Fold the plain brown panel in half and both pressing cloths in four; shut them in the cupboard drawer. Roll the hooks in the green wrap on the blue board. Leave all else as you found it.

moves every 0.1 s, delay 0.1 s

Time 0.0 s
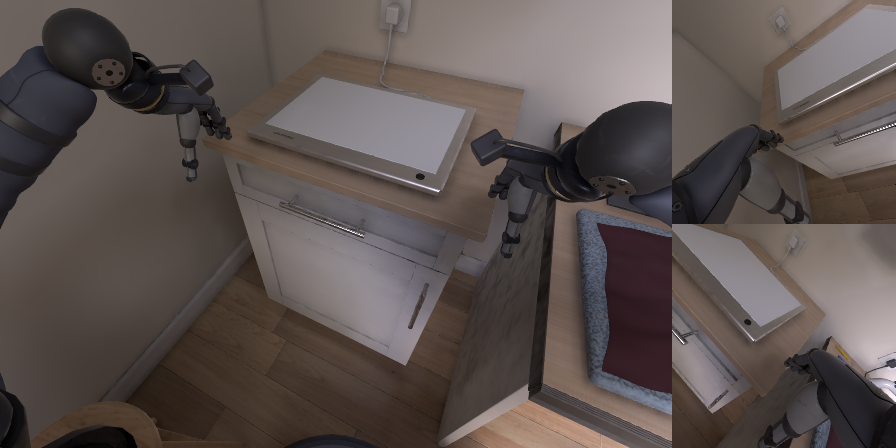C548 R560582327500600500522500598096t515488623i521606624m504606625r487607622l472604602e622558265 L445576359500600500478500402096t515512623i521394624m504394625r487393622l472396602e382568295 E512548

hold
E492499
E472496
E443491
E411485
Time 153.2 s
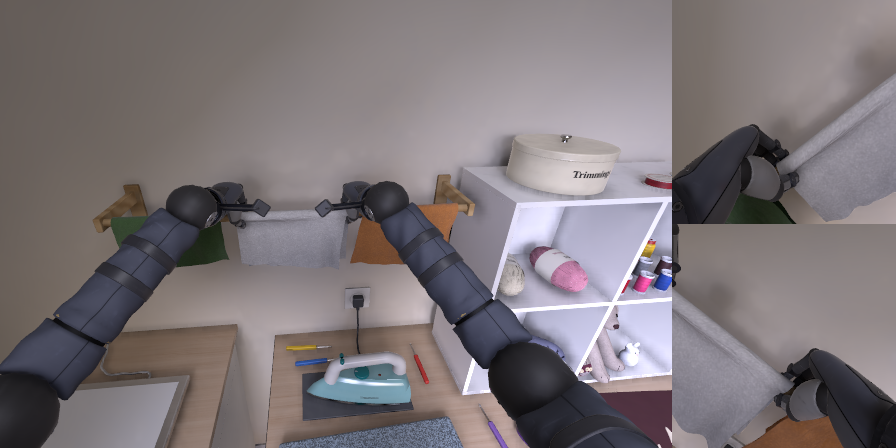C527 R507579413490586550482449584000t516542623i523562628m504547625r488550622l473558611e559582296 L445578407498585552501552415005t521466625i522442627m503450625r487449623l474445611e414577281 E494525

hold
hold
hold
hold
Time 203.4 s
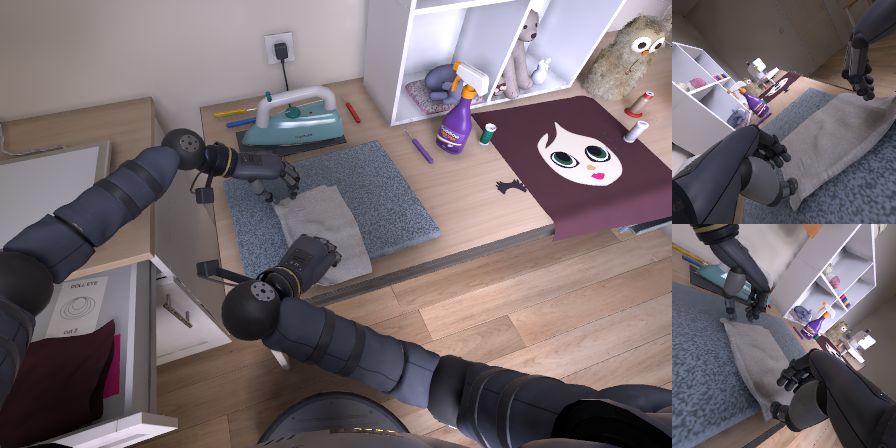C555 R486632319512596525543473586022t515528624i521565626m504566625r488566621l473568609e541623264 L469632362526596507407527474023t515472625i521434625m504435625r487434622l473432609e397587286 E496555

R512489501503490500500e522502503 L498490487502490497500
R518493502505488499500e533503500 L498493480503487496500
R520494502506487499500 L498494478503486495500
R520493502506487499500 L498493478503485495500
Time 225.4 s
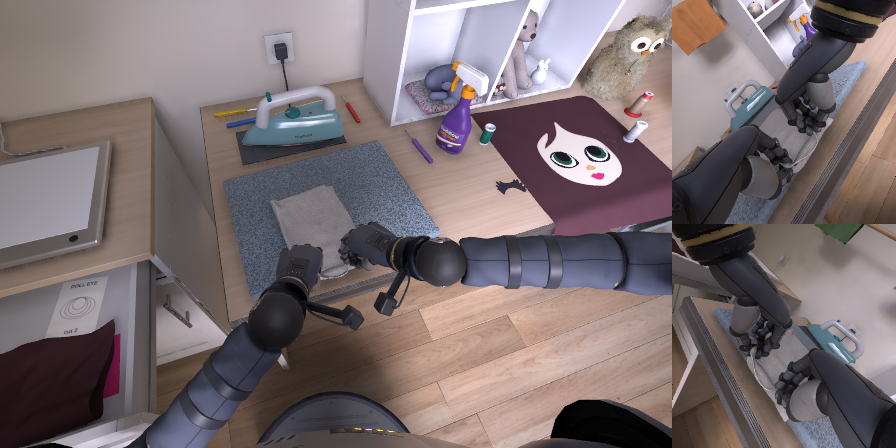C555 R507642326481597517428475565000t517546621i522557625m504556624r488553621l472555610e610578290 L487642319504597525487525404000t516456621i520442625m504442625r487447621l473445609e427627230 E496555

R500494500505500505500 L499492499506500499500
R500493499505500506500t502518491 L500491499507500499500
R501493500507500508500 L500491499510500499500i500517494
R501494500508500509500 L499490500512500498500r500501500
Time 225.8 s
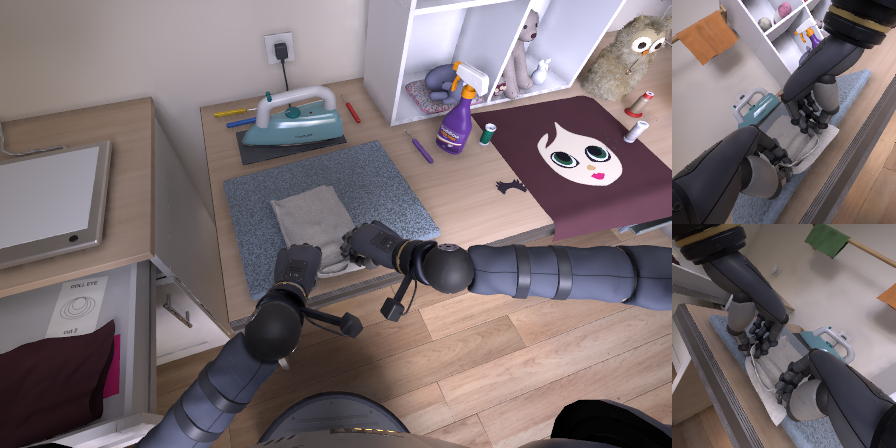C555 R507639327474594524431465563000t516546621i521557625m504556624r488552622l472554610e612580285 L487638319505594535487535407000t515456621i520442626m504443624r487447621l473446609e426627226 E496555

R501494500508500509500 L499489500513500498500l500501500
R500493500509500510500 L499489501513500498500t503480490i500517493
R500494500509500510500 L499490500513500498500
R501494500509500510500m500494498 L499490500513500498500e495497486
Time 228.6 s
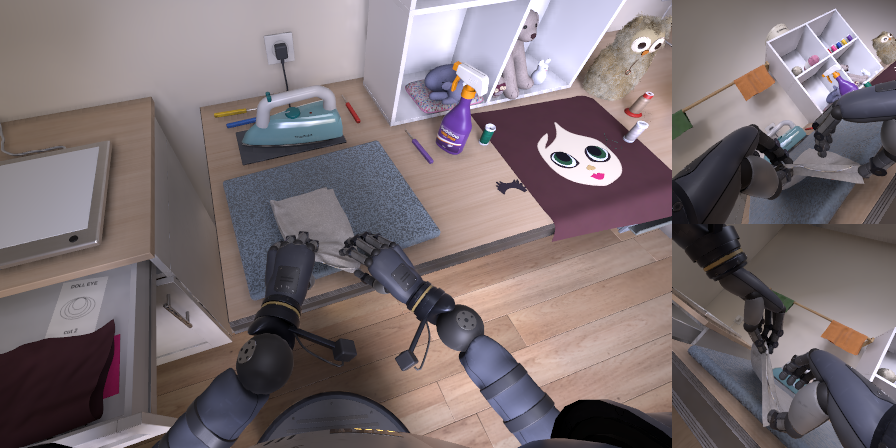C555 R506636322443561555456421543046t515516624i521577625m504578625r487578622l473580610e586620219 L486626321510575566490567426000t516456622i521442626m504443624r487448621l473447609e422625215 E496555

R496503498503501503500t500497500i500503500m500503500l500503500 L499497501
R496503498502501503500t500497500i500503500m500503500r500503500l500503499 L499497501
R497503498502502502500 L499497501
R498502498l500501500
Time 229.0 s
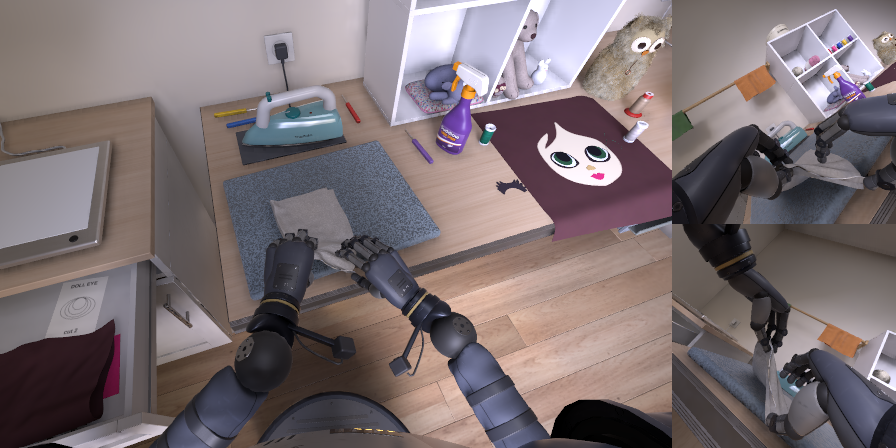C555 R505637321442557558460418540053t515513624i521581625m504581625r487582622l473584609e576622214 L486624321510575566490567426000t516456622i521442626m504443624r487448621l473447609e422625216 E496555

R499500499501500501500
L500499500
hold
R499500500500501500500r500499500l500499500
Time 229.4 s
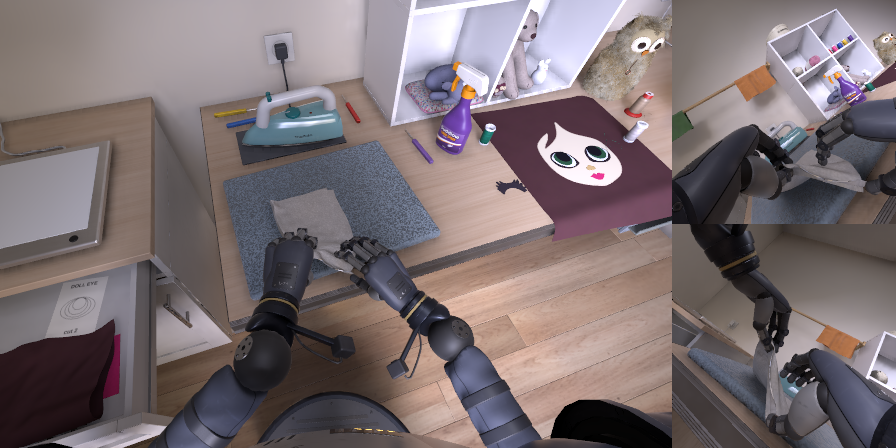C555 R505637321441556559461417539054t515512624i521581625m504581625r487582622l473584609e572622212 L486624321510575566490567426000t516456622i521442626m504443624r487448621l473447609e422625217 E496555

R496501498501504501500e490500493
R493502496502506502500t500502500i500499500m500499500r500496500l500497500e479500487
R491503495503508503500t500501500r500499500l500499500e472499483
R491503496504508503500r500498500l500498500e469498484
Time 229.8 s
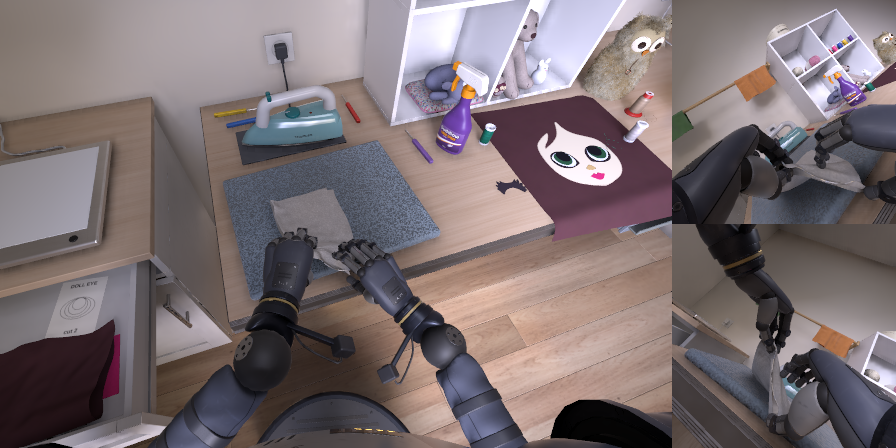C555 R503638320444553564465415540053t515513624i521581625m504581625r487580622l473582609e568622209 L486624321510575566490567426000t516456622i521442626m504443624r487448621l473447609e422625217 E496555

R492502499504508502500t501506500i500497500m500498500r500495500l500495500e468497487
R492500502503508502500t501511499i500495500m500497500e468497491
R492500504502509502500t501512498i500493499m500496499e469497493
R492499505503508502500t500507499i500495500m500496500r500496500l500496500e471497496
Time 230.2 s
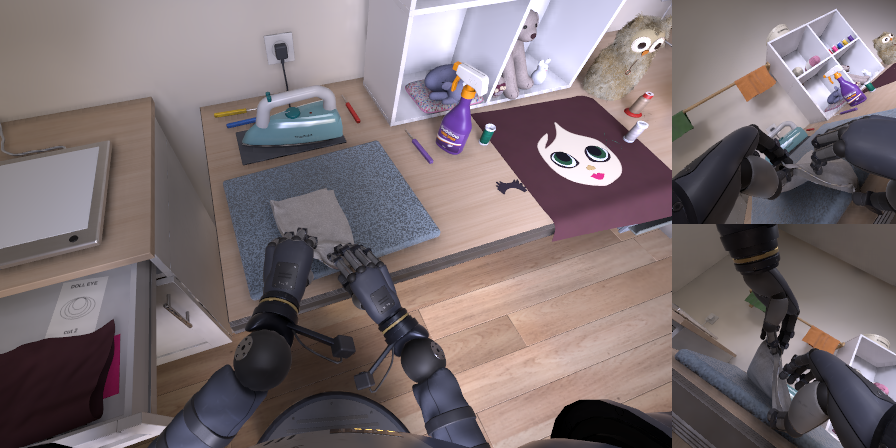C555 R499638320451548573473412540042t516521624i521577625m504578625r487575622l473577609e554621204 L486624321510574566490567426000t516456622i521442626m504443624r487448621l473447609e422625217 E496555

R494497506t500502500i500497500m500496500r500495500l500495500e484499501
R496495506t500499500e499502505
R497494507500500500500t500499501i500499500m500498500r500496500l500496500e508504507
R497493508e509505508
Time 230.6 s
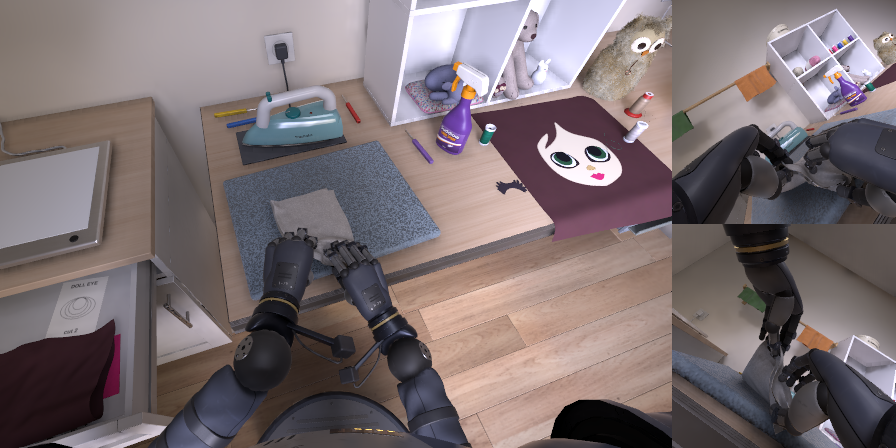C555 R497637323454546576476411539034t516524623i521573625m504574625r487571622l473573609e547621204 L486624321510574566490567426000t516456622i521442626m504443624r487448621l473447609e422625217 E496555

R499494508t499497500i500501500m501500500r500501500l499501500e509504508
R501495507t499495500i500503500m500502500r500506500l499506500e510504508
R503496506t500493500i500505500m500504500r500508500l500508500e509503507
R504496506t500497500i500502500m500501500r500505500l500505500e507503506
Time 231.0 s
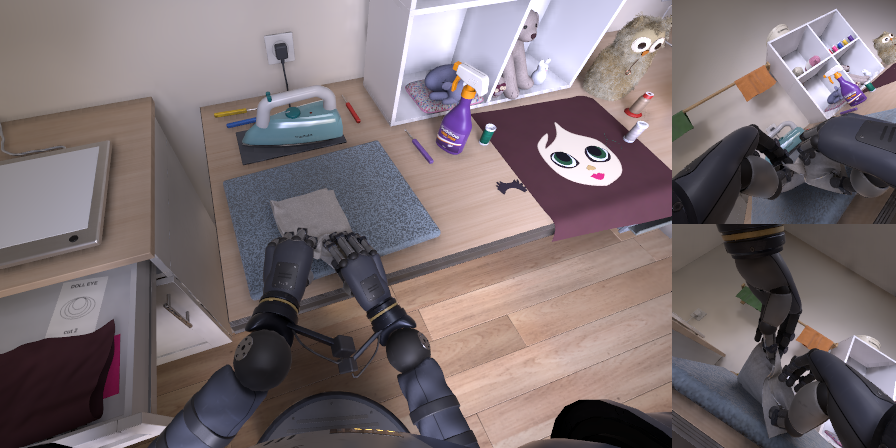C555 R497634326454546576476411539039t515520624i521574625m504575625r487573622l472575610e551622207 L486624321510575566490567426000t516456622i521442626m504443624r487448621l473447609e422625217 E496555

R505496505e506502505
R506496505t500502500i500497500m500497500r500498500l500498500e508501504
R507496504t500509499m500498500r500495500l500495500e508501504
R507496503t500502500r500498500l500498500e507501503
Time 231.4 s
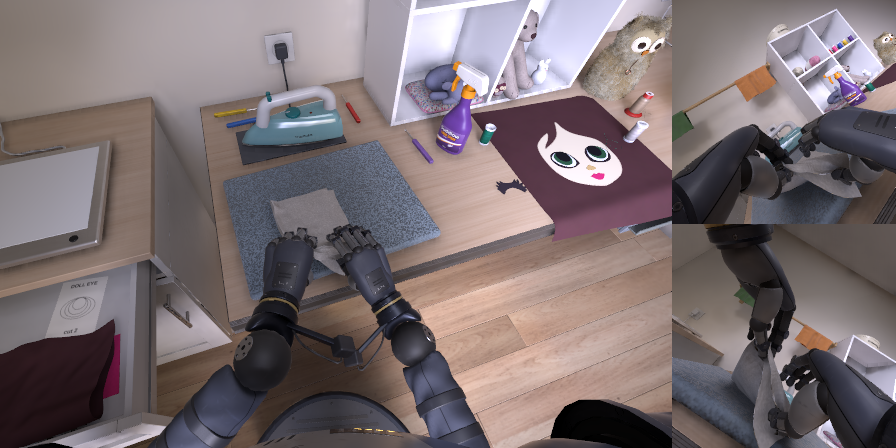C555 R499633329454546576476411539040t515519624i521574625m504574625r487575622l472577610e555623210 L486624321510574566490567426000t516456622i521442626m504443624r487448621l473447609e422625217 E496555

R505498502t500506500i500498500m500498500r500495500l500495500e505501501
Rt500497501i500500501m500499500r500501500l500501500e502500501
hold
Ri500501500m500501500
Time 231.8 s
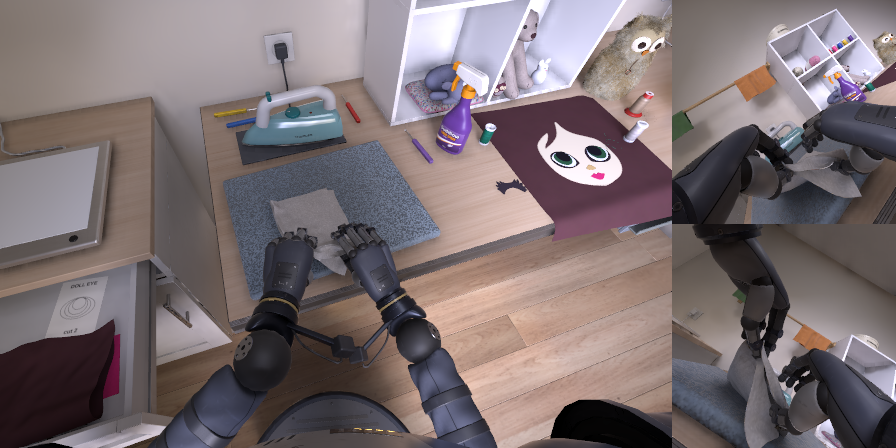C555 R501632329454545576476411539034t515523624i521573626m504573625r487572622l472574610e557624211 L486624321510575566490567426000t516456622i521442626m504443624r487448621l473447609e422625217 E496555

hold
Rt500499500m500501500r500501500l500501500
R502500496499500502500t500498500i500501500m500502500r500502500l500502500 L500499500
R506500491497500506500m500501500 L500498501
R508500488497500508500t500497500i500503500m500502500r500502500l500503500 L500496501
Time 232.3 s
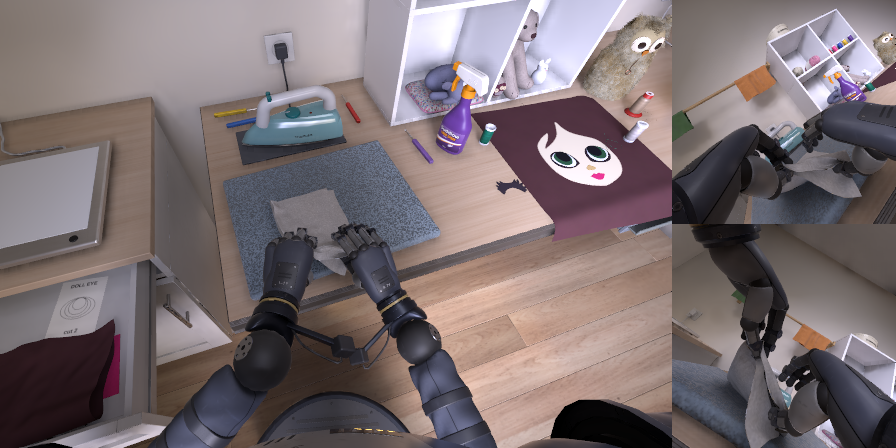C555 R501632328453545576478411540039t515520624i521574625m504574625r487575622l473577610e557623210 L486624321510575566490567426000t516456622i521442626m504443624r487448621l473447609e422625217 E496555

R508499488497500508500t500498500i500502500l500501500 L500496501
R506500491495500509500t500497500i500503500m500503500r500503500l500503500 L499495502
R503501494492501512500t500499500i500501500m500501500r500502500l500501500 L499493502
R502503496491502515500t500497500i500503500m500503500r500503500l500503500 L499491503
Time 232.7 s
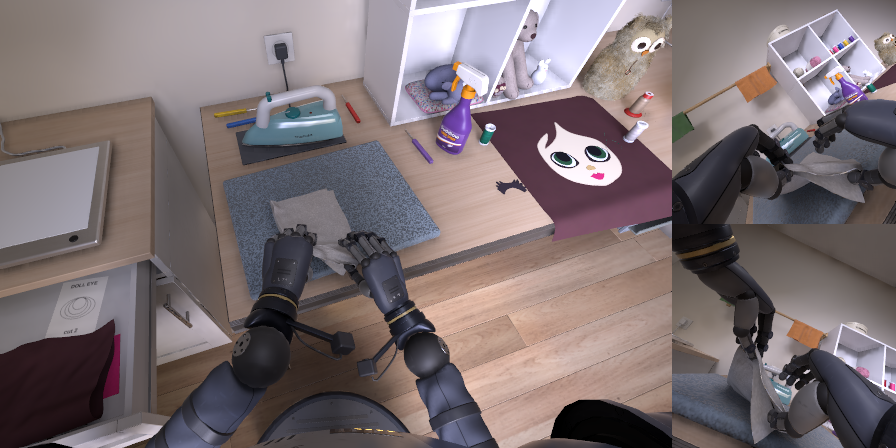C555 R504632324447544573490412546044t515517624i521577625m504577625r487577622l473580610e557621205 L486622322510574566490567426000t516456622i521442626m504443624r487448621l473447609e422625218 E496555

R501503497491502515500t500499500i500501500m500501500r500501500l500501500 L499491503
R501503497491502514500t500497500i500503500m500503500r500503500l500503500 L499491503
R501502497491502515500t500499500i500501500m500501500r500501500l500501500 L499491503
R501502497491502515500t500496500i500503500m500503500r500503500l500503500 L499491503
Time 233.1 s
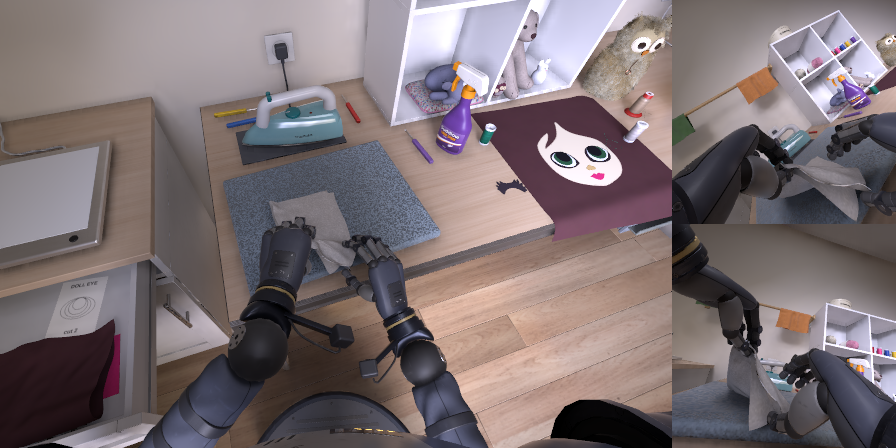C555 R504633322440541569511419558049t515515624i521579625m504579625r487580622l473582610e554620202 L485618323510574566490567426000t516456622i521442626m504443624r487448621l473447609e422625221 E496555

R501502496491502514500t500498500i500501500m500501500r500501500l500501500e500498495 L499491503
R501502496491502514500t500496500i500504500m500503500r500503500l500503500 L499491503
R501503496491502515500 L499491503
R501502498493501511500m500502500 L499493502
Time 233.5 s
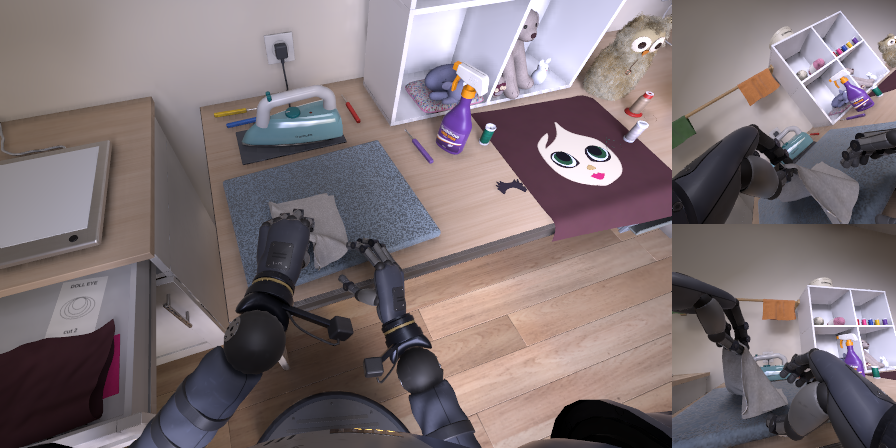C555 R505634320434536566529432567055t515512624i521582625m504582625r487582622l472585610e553619200 L485614325510574566490567426000t516456622i521442626m504443624r487448621l473447609e423626224 E496555

R500501499
hold
hold
hold
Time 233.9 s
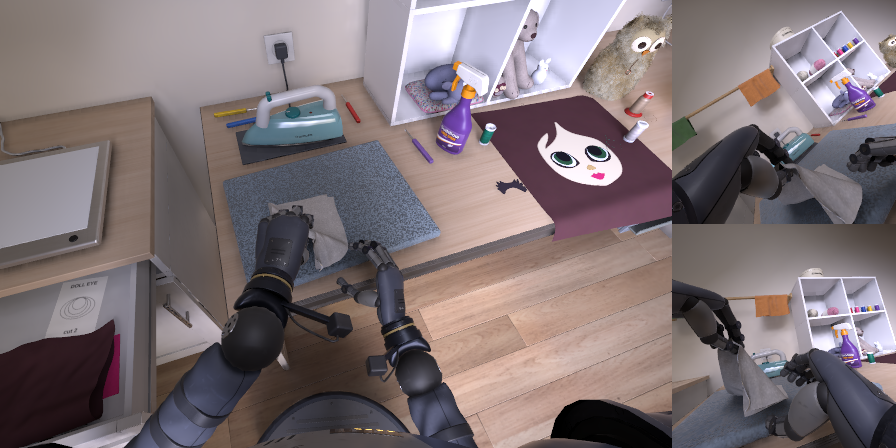C555 R505634320431534564534437570057t515510624i521583625m504583625r487583622l472586610e553618199 L485613325510575566490567426000t516456622i521442626m504443624r487448621l473447609e423626225 E496555

hold
hold
hold
hold
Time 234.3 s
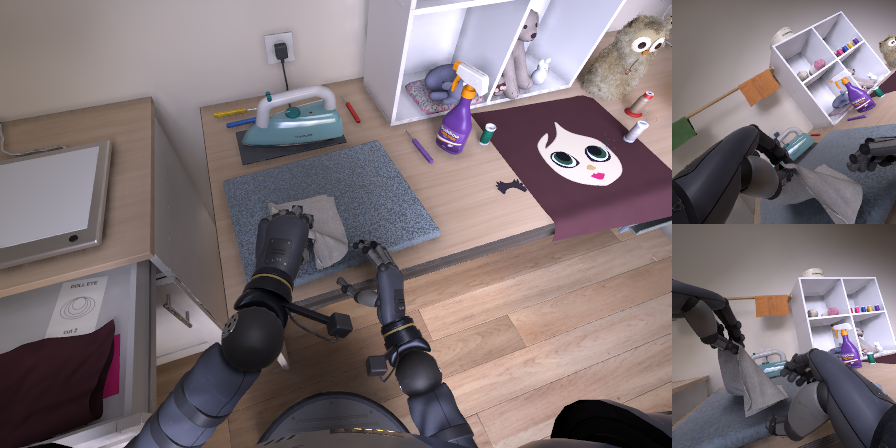C555 R505634320432534564534437570057t515510624i521583625m504583625r487583622l472586610e553618199 L485613325510575566490567426000t516456622i521442626m504443624r487448621l473447609e423626225 E496555

hold
hold
hold
hold
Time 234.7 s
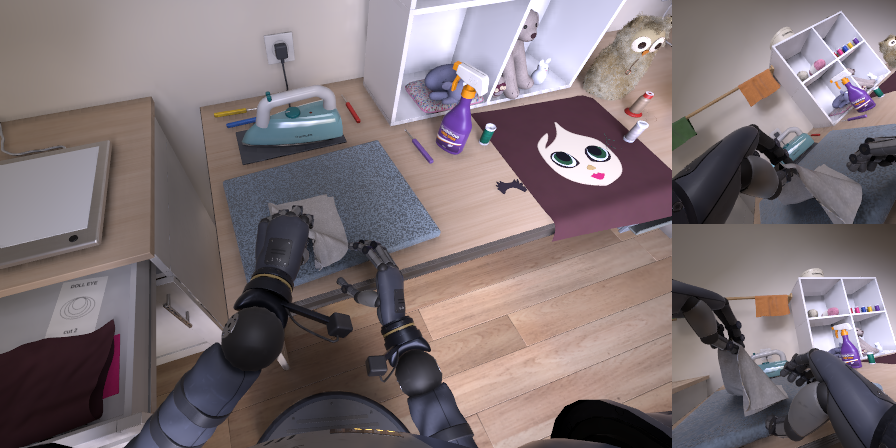C555 R505634320432534564534437570057t515510624i521583625m504583625r487583622l472586610e553618199 L485613325510575566490567426000t516456622i521442626m504443624r487448621l473447609e423626225 E496555

hold
hold
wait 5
Re506501502
Re512501504
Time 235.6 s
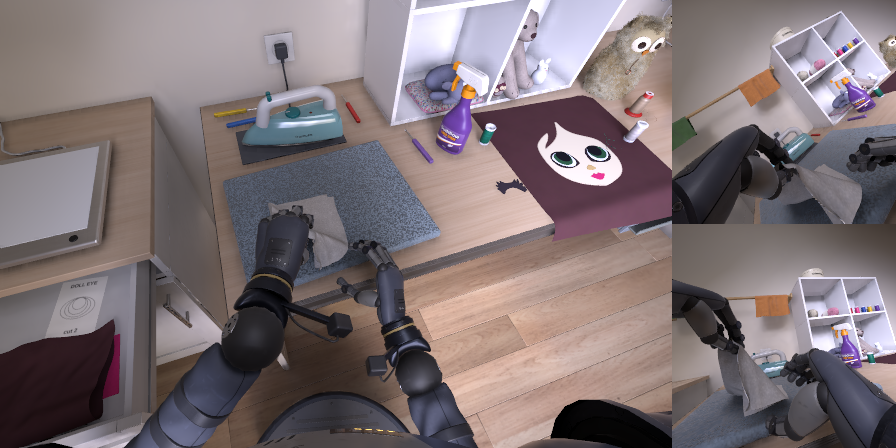C555 R505634320432534564534437570057t515510624i521583625m504583625r487583622l472586610e553618199 L485613325510575566490567426000t516456622i521442626m504443624r487448621l473447609e423626225 E496555

Re515502505
Re515502505
Re515502505
Re515501506
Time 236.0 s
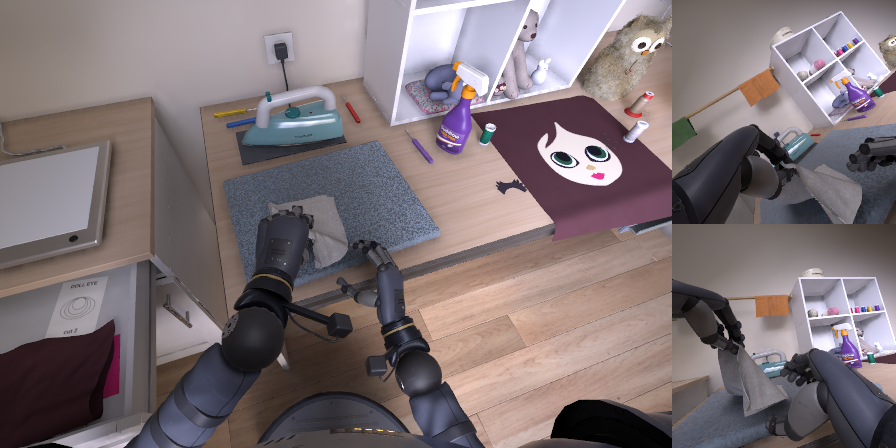C555 R505634320432534564534437570058t515510624i521583625m504583625r487583622l473586610e558619201 L485613325510575566490567426000t516456622i521442626m504443624r487448621l473447609e423626225 E496555

Re515501506
Re515501507
Re515502508
Re516501508
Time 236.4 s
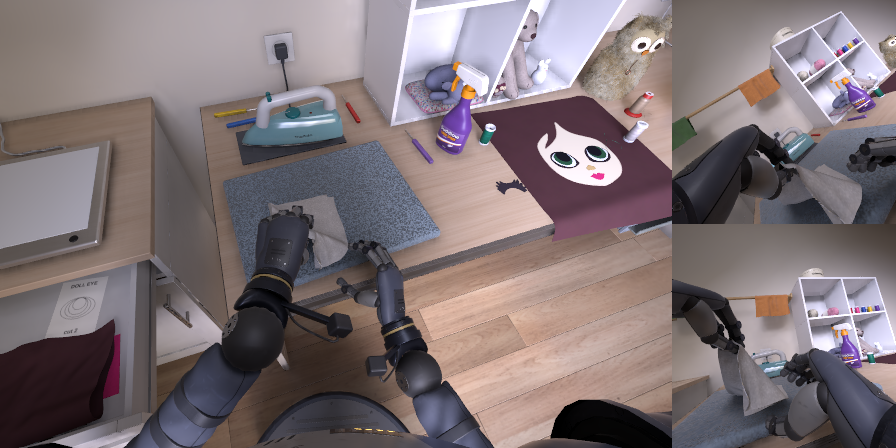C555 R505634320432534564534437570058t515510624i521583625m504583625r487583622l473586610e565620203 L485613325510574566490567426000t516456622i521442626m504443624r487448621l473447609e423626225 E496555

Re517501509
Re518501511
Re520500513
Re522499515
